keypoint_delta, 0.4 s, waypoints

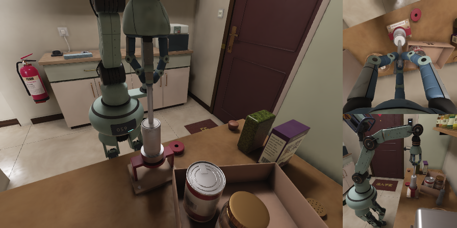R -48 133 355, 0 100 1, 93 1 -36, 9, tips 0 -12 147, 10 6 147, -12 6 146. Camera 474, 1 55 84, 100 -3 0

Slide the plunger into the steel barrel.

R500559500507500498491500504t500514492i483489488m517491489
